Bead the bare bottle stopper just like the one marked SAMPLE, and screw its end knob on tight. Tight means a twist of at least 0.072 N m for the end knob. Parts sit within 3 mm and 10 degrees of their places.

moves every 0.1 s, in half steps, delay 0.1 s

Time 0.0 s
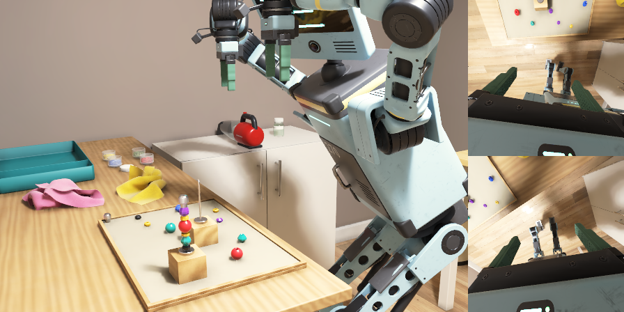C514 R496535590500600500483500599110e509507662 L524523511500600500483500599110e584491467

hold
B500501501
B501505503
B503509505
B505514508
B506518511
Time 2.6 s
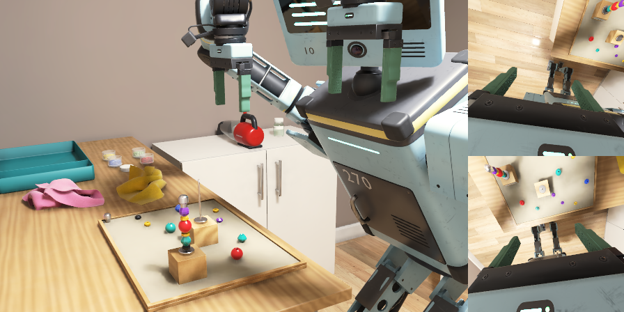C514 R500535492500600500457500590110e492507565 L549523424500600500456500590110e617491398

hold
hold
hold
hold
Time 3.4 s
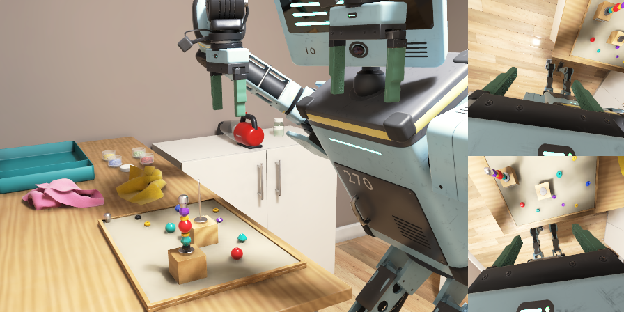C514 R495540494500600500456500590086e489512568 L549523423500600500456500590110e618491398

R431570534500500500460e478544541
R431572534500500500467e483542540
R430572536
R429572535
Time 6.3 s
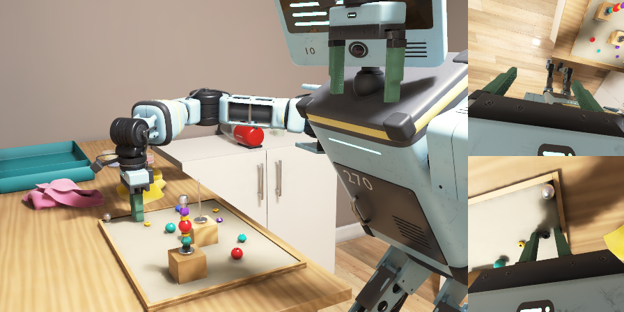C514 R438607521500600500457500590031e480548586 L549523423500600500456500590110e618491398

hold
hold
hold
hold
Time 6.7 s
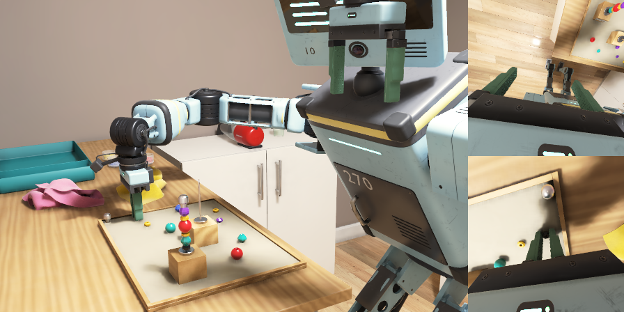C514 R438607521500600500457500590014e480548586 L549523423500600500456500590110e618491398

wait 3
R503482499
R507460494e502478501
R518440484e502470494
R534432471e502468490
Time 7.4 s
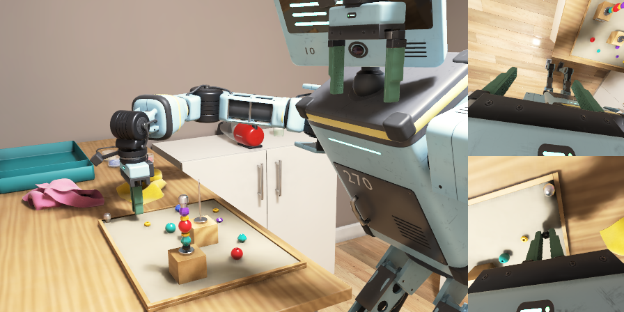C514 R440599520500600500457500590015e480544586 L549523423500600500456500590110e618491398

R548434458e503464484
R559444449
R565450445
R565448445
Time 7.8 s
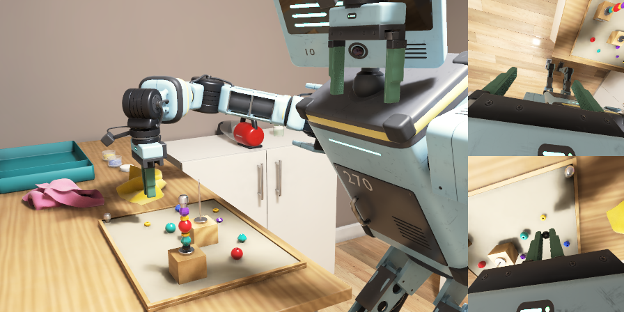C514 R452586509500600501457499590014e480538581 L549523423500600500456500590110e617492398

R565450445
R565452445
R564452447
R565452445e507464457
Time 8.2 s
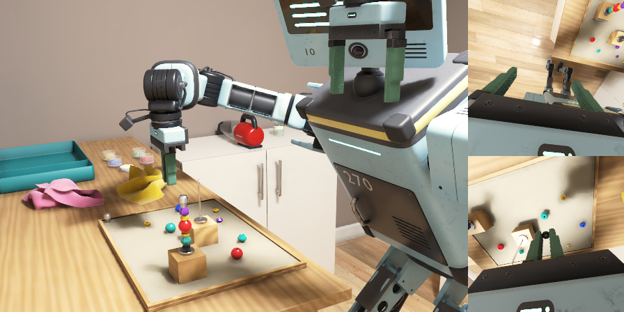C514 R467575497500600501457499590014e481532572 L549523423500600500456500590110e617492398

R561454448e509464458
R555460452e509470458
R542478463
R527494477
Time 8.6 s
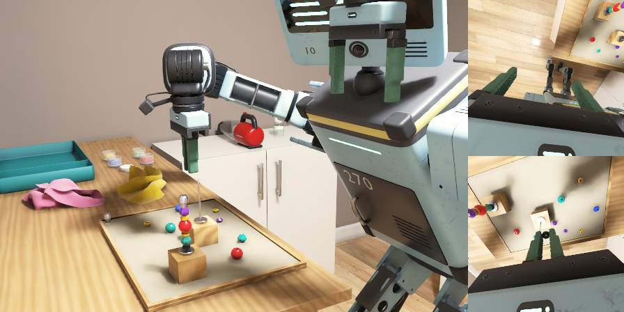C514 R479567487500600501457499590014e483525563 L549523423500600500456500590110e618491398

R511502489498500499500
hold
R500500500
hold
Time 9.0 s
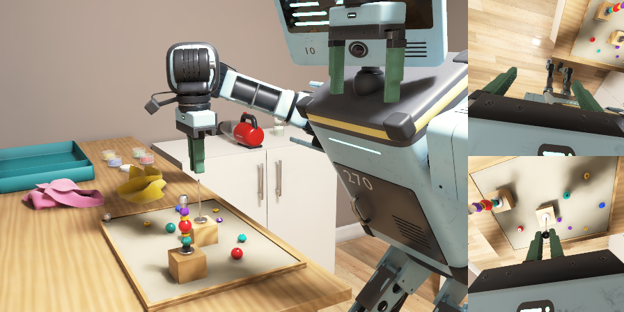C514 R480567486500600500457500590014e483525562 L549523423500600500456500590110e618491398

hold
R500506500
R499510502
R499512502
R500512500
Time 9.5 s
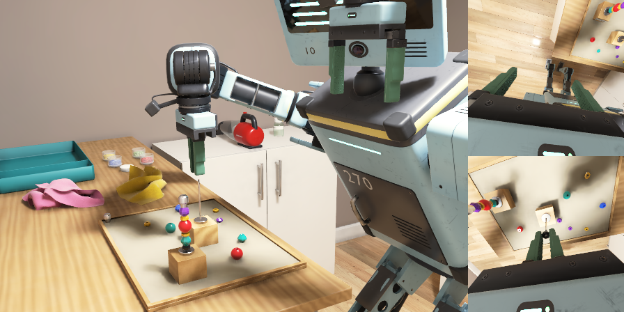C514 R480569486500600500457500590014e482526563 L549523423500600500456500590110e618491398

R500510500
R500510500
R500510500
R500508500
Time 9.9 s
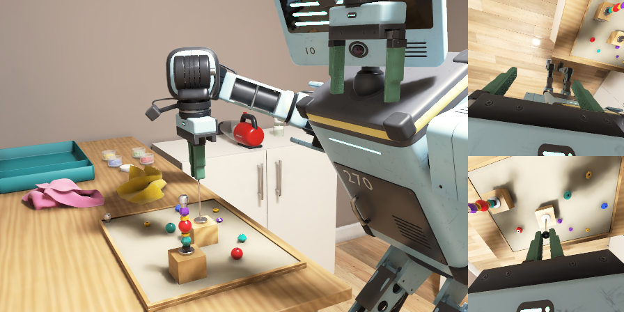C514 R480571486500600500457500590014e482527563 L549523423500600500456500590110e618491398

R500508500
R500508500
hold
hold
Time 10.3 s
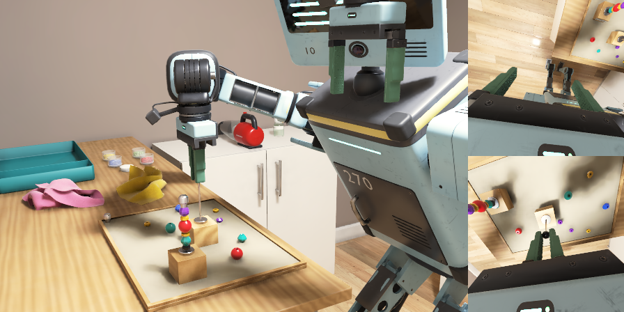C514 R480573486500600500457500590014e482528563 L549523423500600500456500590110e618491398

hold
R500522500
R500548500
R499564502
R500568500e492526508
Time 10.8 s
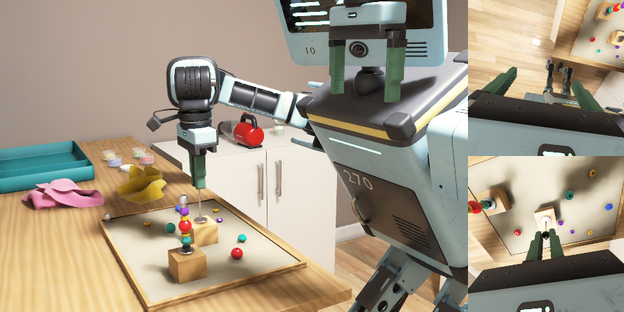C514 R480579486500600500457500590014e480532563 L549523423500600500456500590110e618491398

R500562500
R500546500
R500528500
R500514500500500500516
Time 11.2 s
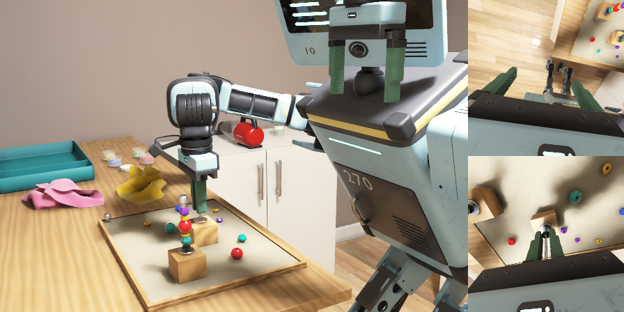C514 R480591486500600500457500590014e479536563 L549523423500600500456500590110e618491398

hold
hold
hold
hold
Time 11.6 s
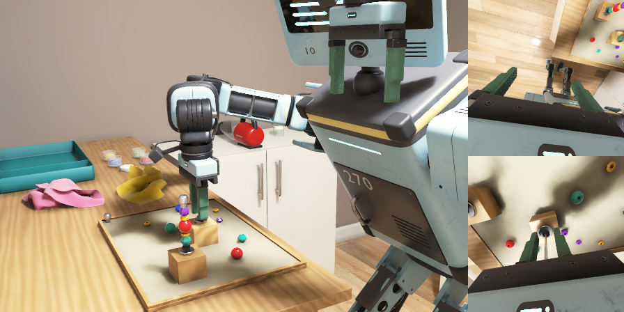C514 R480592486500600500457500590030e479537563 L549523423500600500456500590110e618491398

hold
R500478500
R500454500
R500428500
R503414499500500500505e513456495
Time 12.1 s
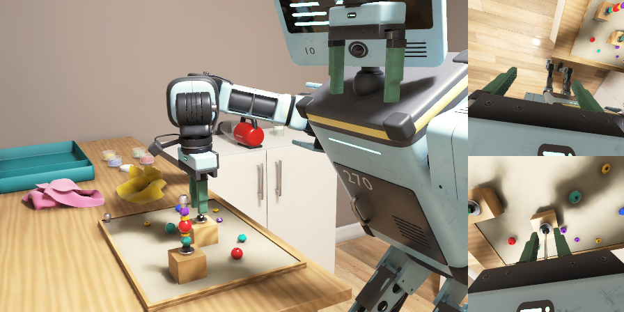C514 R480585486500600500457500590030e480533563 L549523423500600500456500590110e618491398

R517414496e516452494
R535432495
R557482494
R576532491500498500500
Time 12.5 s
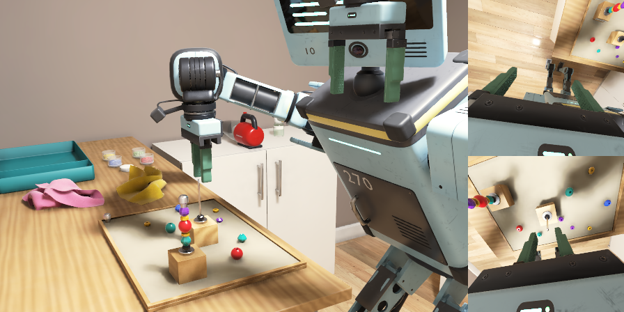C514 R484570486500600500457500590035e482526562 L549523423500600500456500590110e618491398

R581558489
R576568491
R555576493e493524480
R534580497e494524484
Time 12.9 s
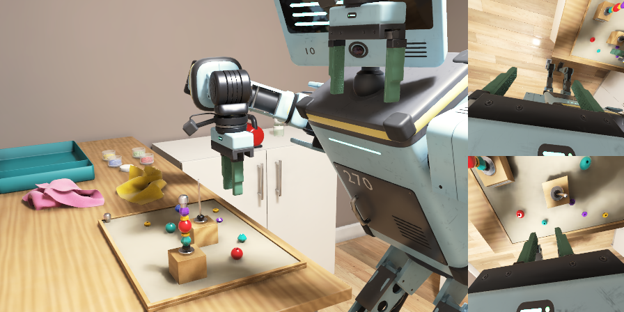C514 R502582484500600500457500590035e481529558 L549523423500600500456500590110e618491398

R513566499
R500546500
R496522500
hold
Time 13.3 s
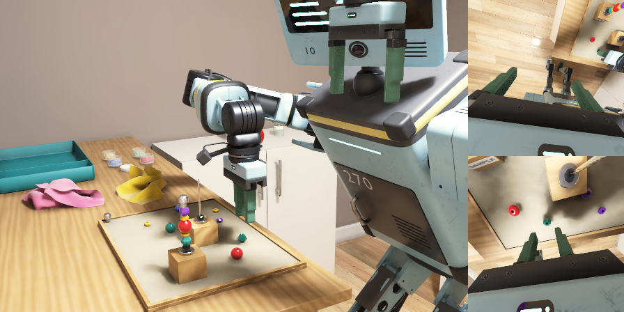C514 R505595483500600500457500590035e480534556 L549523423500600500456500590110e618491398

R500500500
hold
R500504500
R497520501
R493538501
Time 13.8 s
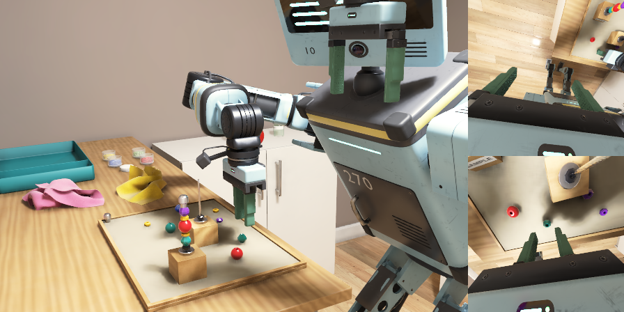C514 R504596483500600500457500590035e480535557 L549523423500600500456500590110e618491398

R493544501
R493540501
R496526500
R498512499
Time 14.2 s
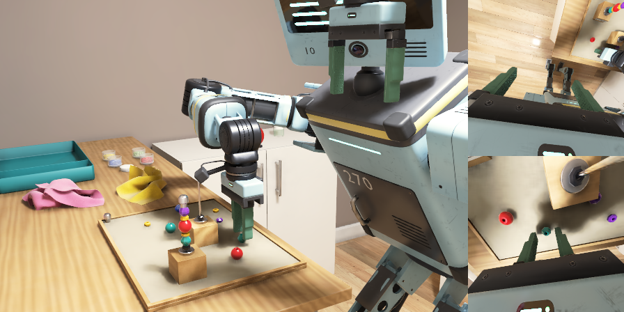C514 R503605484500600500457500590035e479540556 L549523423500600500456500590110e618491398

R500504500
hold
hold
hold
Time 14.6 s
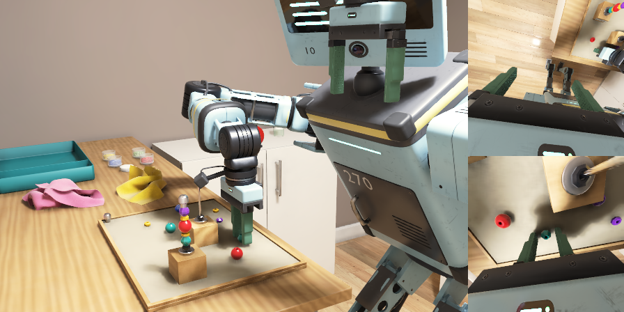C514 R503606484500600500457500590035e479540556 L549523423500600500456500590110e618491398

R498500499500500500475
hold
R500500500
hold
hold
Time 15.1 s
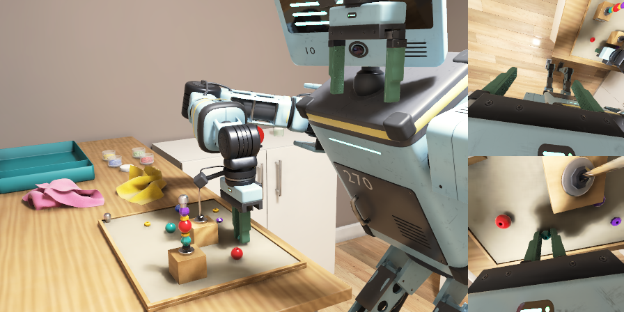C514 R503606484500600500457500590019e479540556 L549523423500600500456500590110e618491398

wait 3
R504478500
R509454499
R507428499e509458504
R500412500e512450507
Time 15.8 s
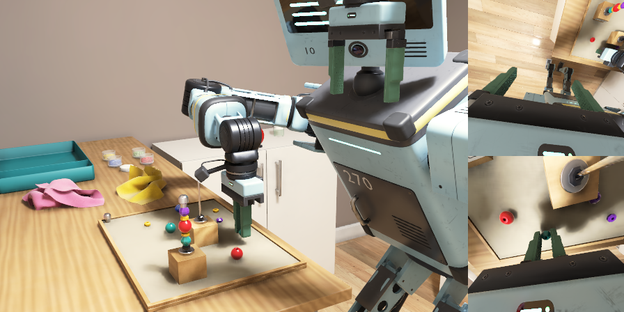C514 R504599484500600500457500590019e480535557 L549523423500600500456500590110e618491398

R481408503e512456514
R458410506e509466519
R440418507e508472521
R430426507
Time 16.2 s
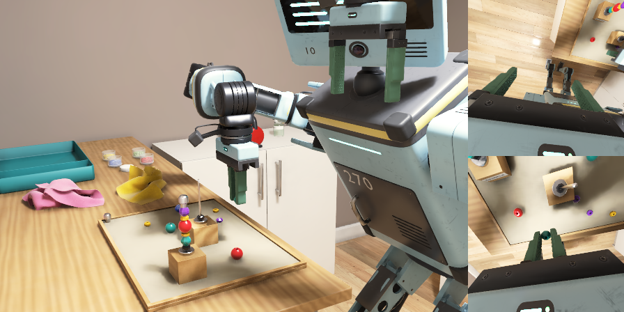C514 R498579484500600500457500590019e482527561 L549523423500600500456500590110e618491398

R427434508
R431446510
R449476507
R471504503
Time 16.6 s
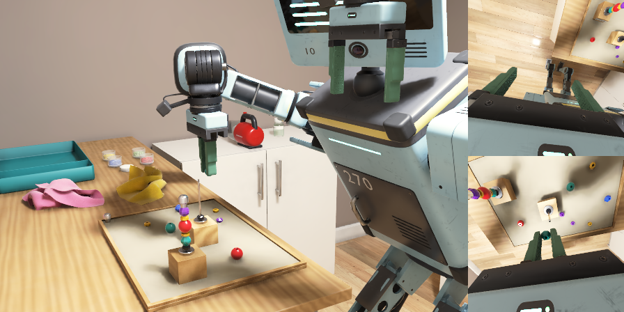C514 R484567486501600500457501590019e483525562 L549523423500600500456500590110e618491398

R487512501
hold
hold
hold
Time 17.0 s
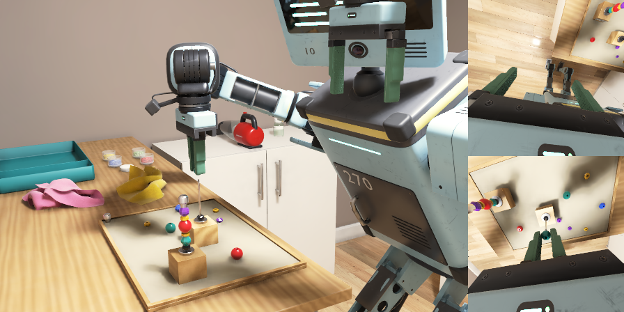C514 R480568486500600500457500590019e482526563 L549523423500600500456500590110e618491398

hold
R500504500
R498508499
R498510499
R500510500
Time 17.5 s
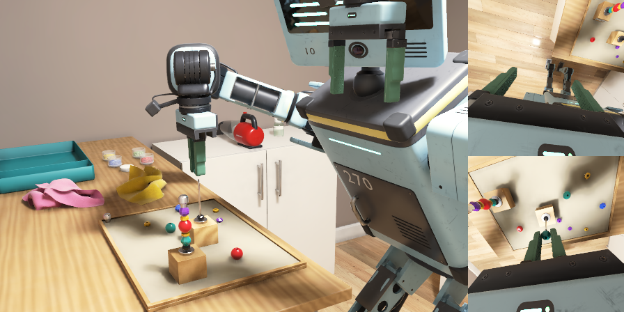C514 R480569486500600500457500590019e482526563 L549523423500600500456500590110e618491398

R500510500
R500510500
R500508500
R500508500
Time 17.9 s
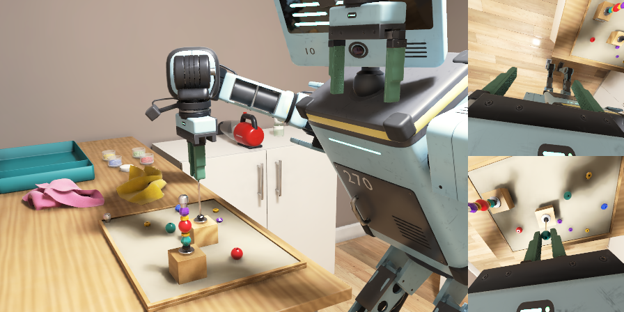C514 R480571486500600500457500590019e482527563 L549523423500600500456500590110e618491398

hold
hold
hold
R500520500
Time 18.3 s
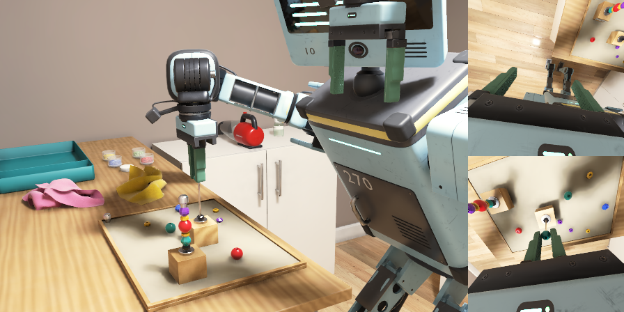C514 R480572486500600500457500590019e482528563 L549523423500600500456500590110e618491398

R500544500e495514507
R499562502e493520506
R500566500
R502558501
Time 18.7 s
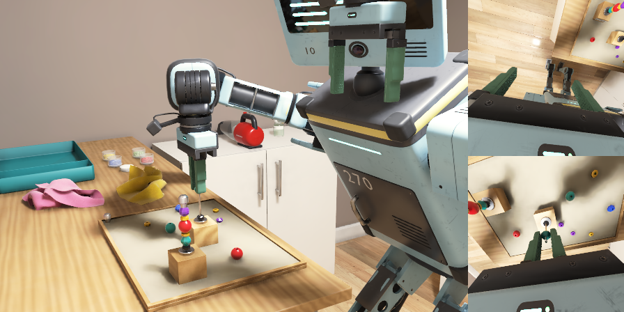C514 R480582486500600500457500590019e480532564 L549523423500600500456500590110e618491398

R500544500
R500526500
R500512500498500499514
R500504500
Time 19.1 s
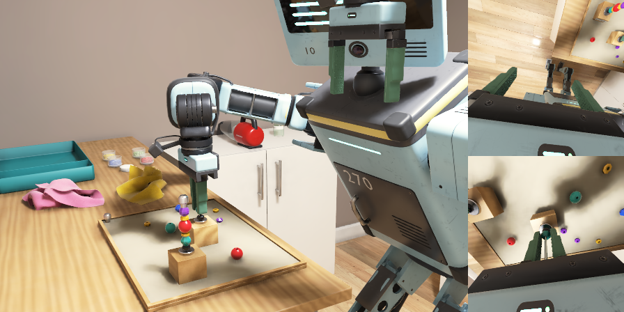C514 R480590486500600500457500590019e479536564 L549523423500600500456500590110e618491398

R500502500500500500500
hold
hold
hold
R500476500
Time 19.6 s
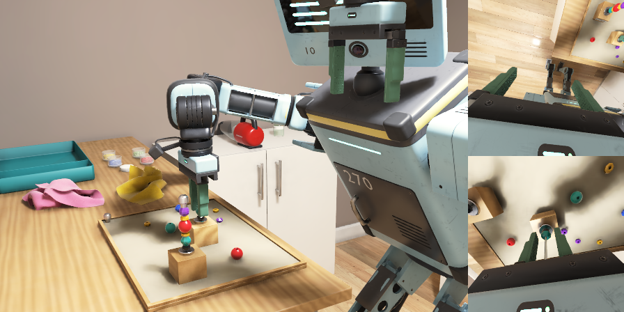C514 R480591486500600499457501590033e479536564 L549523423500600500456500590110e618491398

R500448500
R501420498
R501404503e515452495
R502404516e518448510
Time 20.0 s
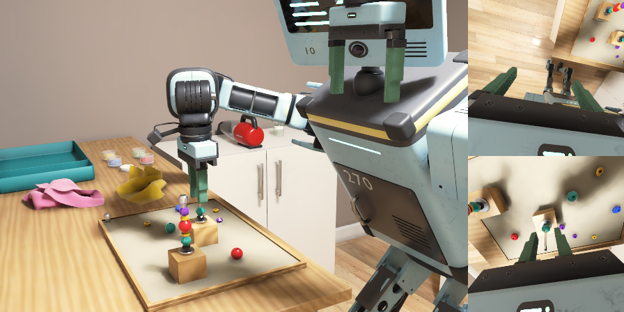C514 R480578486500600499457501590033e481529564 L549523423500600500456500590110e618491398

R506420533e513464525
R508478558e504496556
R511536581
R511560592
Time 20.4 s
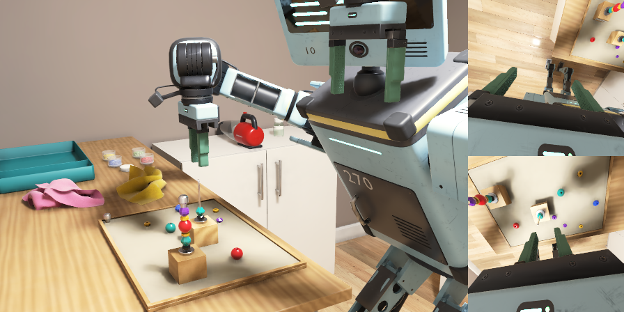C514 R482567496500600499457501590033e483527575 L549523423500600500456500590110e617492398

R513562592
R514564591
R515564587e521534589
R513566582
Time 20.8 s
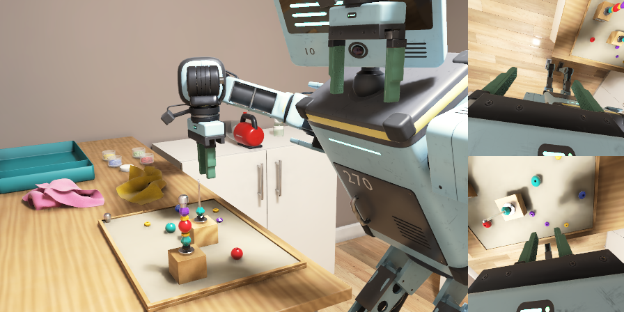C514 R484581516500600499457501590033e485535596 L549523423500600500456500590110e618491398

R511568572
R506560546
R504544521
R502524505
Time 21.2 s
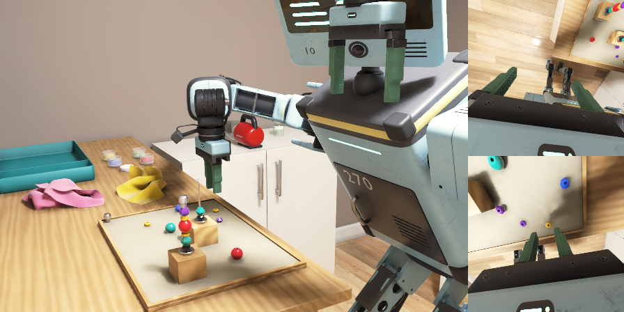C514 R486594529500600499457501590033e489543607 L549523424500600500456500590110e618491398

hold
hold
hold
R500520500
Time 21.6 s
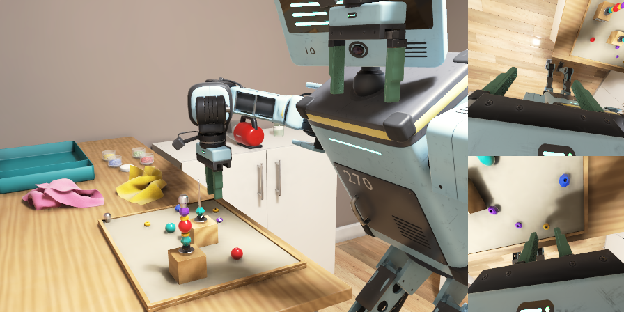C514 R486596529500600499457501590033e489543607 L549523423500600500456500590110e618491398

R500540500500498500500
R499546502
R498538499
R500526500
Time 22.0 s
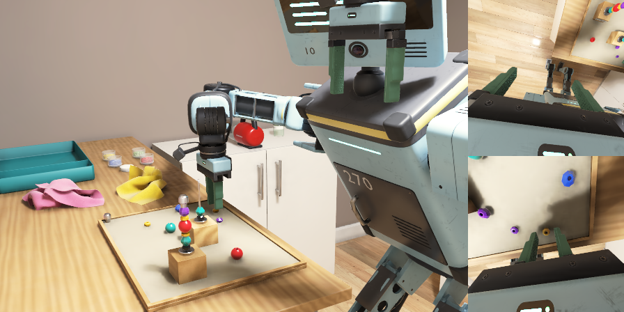C514 R486605529500600499456501590033e488547607 L549523423500600500456500590110e618491398

R500514500
hold
hold
hold
R500500500500500500475
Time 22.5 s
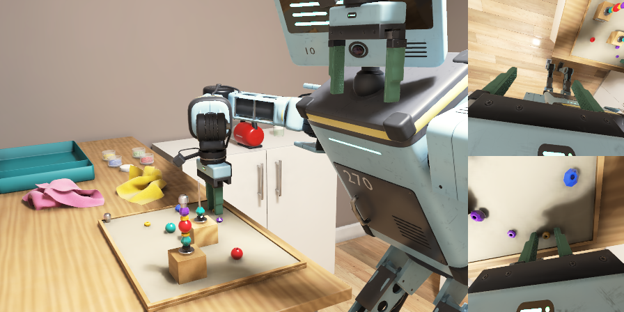C514 R486607529500600499456501590033e488548607 L549523423500600500456500590110e618491398

hold
hold
hold
hold
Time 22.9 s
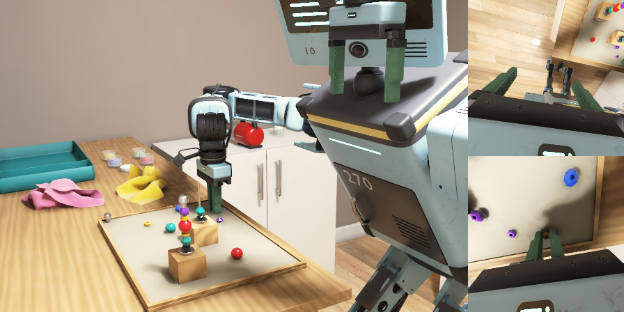C514 R486607529500600499456501590015e488548607 L549523423500600500456500590110e618491398

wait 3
R499478497e502482496
R499456493
R498436475
R495426456
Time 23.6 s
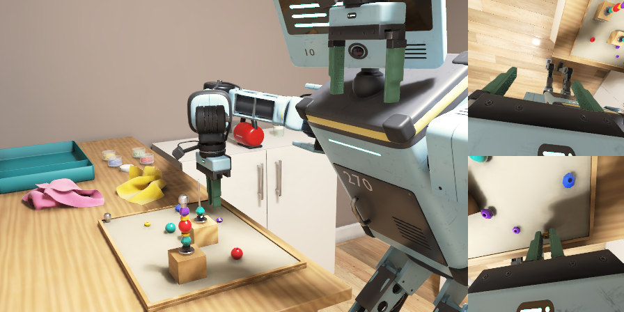C514 R486598527500600499456501590015e488543604 L549523423500600500456500590110e617492398

R492426438
R490432426
R488436421e481458422
R487438418499502502500e486458420
